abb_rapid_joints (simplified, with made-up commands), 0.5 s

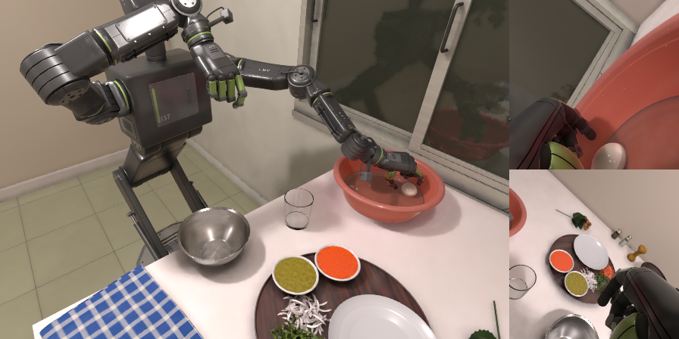R joints 124 26 -79 103 -90 100 -103, 423 -48 365, 0 0 -100, 100 0 0, 33, tips 15 13 109, 16 80 110, 6 44 74, -10 40 66, -22 39 59. L joints 92 27 -124 50 39 -54 86, 733 403 56, 23 44 -87, -79 -44 -43, 35, tips 15 -12 124, 15 -80 125, 6 -44 74, -10 -40 66, -21 -39 59. Torso joints 364. Camera 966 -476 665, -59 56 -58, 69 72 -1
T_ROB_R: MoveAbsJ [124.4,26.0,-78.8,103.4,-90.0,100.4,-102.8], v10, fine, tool0;
T_ROB_R: g_MoveTo 33.5;
T_ROB_R: Set_thumb [15.4,13.2,109.5];
T_ROB_R: Set_index [15.7,79.8,110.4];
T_ROB_R: Set_middle [5.9,43.5,74.1];
T_ROB_R: Set_ring [-9.8,40.1,65.8];
T_ROB_R: Set_little [-21.5,39.2,59.4];
T_ROB_L: MoveAbsJ [91.7,27.1,-124.0,50.4,39.3,-54.4,86.4], v10, fine, tool0;
T_ROB_L: g_MoveTo 34.7;
T_ROB_L: Set_thumb [14.9,-12.4,124.2];
T_ROB_L: Set_index [14.7,-80.4,125.3];
T_ROB_L: Set_middle [6.4,-43.8,74.3];
T_ROB_L: Set_ring [-10.0,-39.8,66.0];
T_ROB_L: Set_little [-21.1,-38.7,59.2];
Set_torso [364.1];

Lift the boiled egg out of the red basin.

T_ROB_R: Set_thumb [15.2,12.7,109.7];
T_ROB_R: Set_index [15.7,79.9,110.4];
T_ROB_R: Set_middle [6.0,43.5,74.2];
T_ROB_R: Set_ring [-9.7,40.4,65.0];
T_ROB_R: Set_little [-20.6,39.1,59.2];
T_ROB_L: MoveAbsJ [87.4,24.6,-123.0,42.2,39.7,-51.1,85.6], v80, fine, tool0;
T_ROB_L: g_MoveTo 34.4;
T_ROB_L: Set_thumb [15.0,-13.1,123.8];
T_ROB_L: Set_index [14.7,-80.4,125.2];
T_ROB_L: Set_middle [6.3,-43.7,74.8];
T_ROB_L: Set_ring [-10.1,-39.8,66.1];
T_ROB_L: Set_little [-20.8,-38.7,59.3];
